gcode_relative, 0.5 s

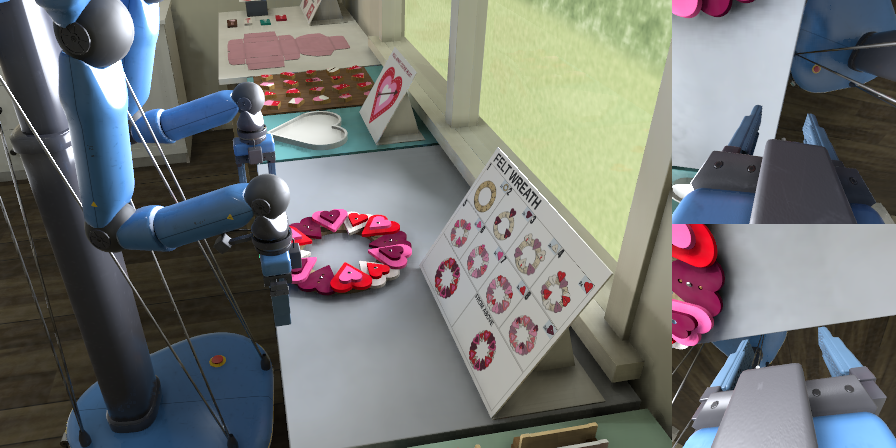R 316 -283 67, 0 1 -100, 11 -99 -1, 94. L 259 180 67, 0 0 -100, -99 -11 0, 61. Base. Camera 392 -1194 795, 3 85 -53, 100 -7 -4

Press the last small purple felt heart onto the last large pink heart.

T1 G91 G1 X-43.7 Y-134.1 Z0.2
